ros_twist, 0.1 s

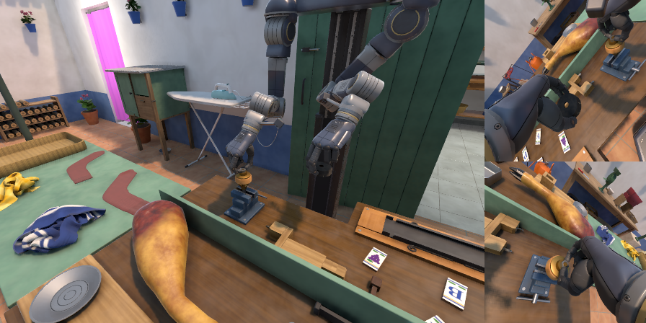R 475 -126 167, 0 1 -100, 98 -20 0, 5, tips 18 33 106, 18 61 108, 6 45 62, -10 43 56, -22 41 51. L 415 118 233, 0 0 -100, -94 34 0, 52, tips 15 -12 124, 24 -79 125, 6 -79 125, -10 -43 56, -22 -42 51. Base. Camera 996 284 555, -70 -55 -46, -60 80 -4

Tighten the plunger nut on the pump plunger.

right_twist: {linear: {x: -0.003, y: -0.003, z: -0.001}, angular: {x: -0.01, y: -0.01, z: -1.85}}
right_gripper: {position: 0.000}
right_thumb: {thumb_x: 0.000, thumb_y: 0.000, thumb_z: 0.000}
right_index: {index_x: 0.000, index_y: 0.000, index_z: 0.000}
right_middle: {middle_x: 0.000, middle_y: 0.000, middle_z: 0.000}
right_ring: {ring_x: 0.000, ring_y: 0.000, ring_z: 0.000}
right_little: {little_x: 0.000, little_y: 0.000, little_z: 0.000}
left_twist: {linear: {x: 0.000, y: 0.000, z: 0.000}, angular: {x: 0.00, y: 0.00, z: 0.00}}
left_gripper: {position: 0.037}
left_thumb: {thumb_x: 0.000, thumb_y: 0.000, thumb_z: 0.000}
left_index: {index_x: 0.000, index_y: 0.000, index_z: 0.000}
left_middle: {middle_x: 0.000, middle_y: 0.000, middle_z: 0.000}
left_ring: {ring_x: 0.000, ring_y: 0.000, ring_z: 0.000}
left_little: {little_x: 0.000, little_y: 0.000, little_z: 0.000}
cmd_vel: {linear: {x: 0.000, y: 0.000}, angular: {z: 0.00}}
